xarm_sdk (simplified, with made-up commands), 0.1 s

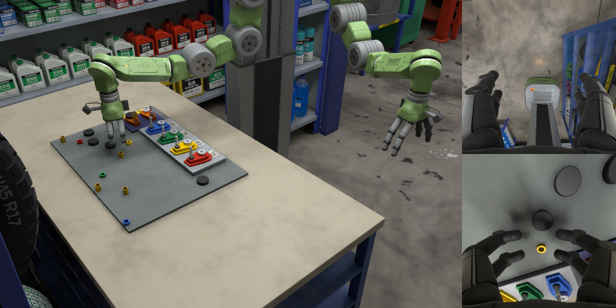R 38 -679 38, 1 2 -100, -96 28 0, 47, tips 18 -32 131, 18 32 130, -18 32 131, -18 -31 131. L 601 57 76, 0 0 -100, 0 -100 0, 126, tips 18 74 147, 18 -74 147, -18 -74 147, -18 74 147. Base. Camera 1335 -1005 826, -72 42 -55, 51 86 -1
right.set_servo_cartesian([38.0, -678.6, 37.8, -179.9, 1.3, -106.1])
right.set_gripper_position(318)
right.move_thumb(18.4, -31.6, 130.8)
right.move_index(18.4, 31.7, 130.4)
right.move_middle(-18.4, 31.5, 130.6)
right.move_ring(-18.4, -31.4, 130.6)
left.set_servo_cartesian([600.7, 56.7, 76.3, -179.9, 0.1, 0.0])
left.set_gripper_position(850)
left.move_thumb(18.4, 74.0, 146.6)
left.move_index(18.4, -74.1, 146.5)
left.move_middle(-18.4, -74.1, 146.5)
left.move_ring(-18.4, 74.1, 146.5)
base.move(0.0, 0.0, 0.0)

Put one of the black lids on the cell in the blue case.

right.set_servo_cartesian([29.5, -688.0, 31.3, -179.8, 0.2, -105.7])
right.set_gripper_position(317)
right.move_thumb(18.4, -31.1, 130.8)
right.move_index(18.4, 31.4, 130.4)
right.move_middle(-18.4, 31.2, 130.7)
right.move_ring(-18.4, -31.0, 130.5)
left.set_servo_cartesian([600.9, 56.8, 76.0, -180.0, 0.0, 0.0])
base.move(0.0, 0.1, 0.0)
